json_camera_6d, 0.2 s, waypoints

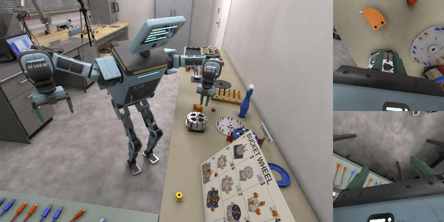R -498 15 775, -3 82 57, 77 -34 54, 110. L 247 -48 1119, -3 83 56, 86 30 -41, 24. Base. Camera 708, 3 -82 -57
{"right": {"position": [-0.498, 0.015, 0.775], "rotation": [-0.637, -0.453, 0.624, 0.771, -0.339, 0.540], "gripper": 0.110}, "left": {"position": [0.247, -0.048, 1.119], "rotation": [0.512, -0.469, 0.720, 0.859, 0.304, -0.412], "gripper": 0.024}, "base": [0.000, 0.000, 0.000]}

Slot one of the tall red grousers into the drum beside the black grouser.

{"right": {"position": [-0.498, 0.015, 0.775], "rotation": [-0.636, -0.453, 0.624, 0.771, -0.338, 0.540], "gripper": 0.110}, "left": {"position": [0.283, -0.079, 1.165], "rotation": [0.482, -0.479, 0.734, 0.876, 0.288, -0.387], "gripper": 0.024}, "base": [0.000, 0.000, 0.000]}
